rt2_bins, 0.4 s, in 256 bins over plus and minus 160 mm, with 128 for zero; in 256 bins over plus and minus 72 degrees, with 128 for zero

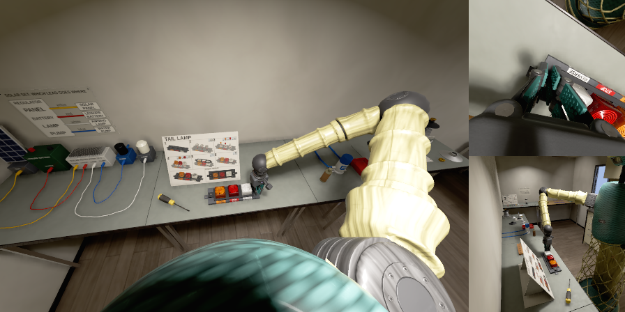R 514 -323 42, 1 -1 -100, 5 100 -1, 9. Base. Head -22 46. Camera 124 -31 806, 64 -26 -72, -37 -93 0

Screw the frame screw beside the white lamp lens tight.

0 128 124 130 128 128 155 200 128 128 128 128 128
